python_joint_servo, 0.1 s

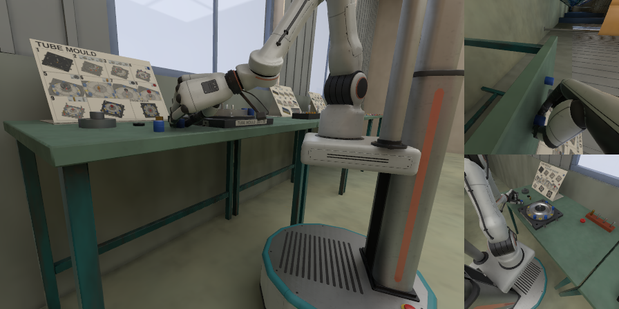R joints -54 14 130 -130 48 63, 539 341 836, 75 -40 -53, 47 88 0, 11, tips 21 43 176, 22 87 178, 9 64 89, -14 61 79, -31 60 72. Torso joints 378. Base. Camera 161 920 888, 33 -92 -21, -94 -34 3
arm.servo_j([-0.940, 0.240, 2.269, -2.273, 0.843, 1.094])
arm.gripper.move(0.011)
arm.move_thumb(0.021, 0.043, 0.176)
arm.move_index(0.022, 0.087, 0.178)
arm.move_middle(0.009, 0.064, 0.089)
arm.move_ring(-0.014, 0.061, 0.079)
arm.move_little(-0.031, 0.060, 0.072)
torso.move(0.378)
base.move(0.000, 0.000, 0.000)

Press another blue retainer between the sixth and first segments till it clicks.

arm.servo_j([-0.939, 0.240, 2.269, -2.272, 0.841, 1.093])
arm.gripper.move(0.014)
arm.move_thumb(0.021, 0.041, 0.176)
arm.move_index(0.022, 0.090, 0.178)
arm.move_ring(-0.015, 0.061, 0.080)
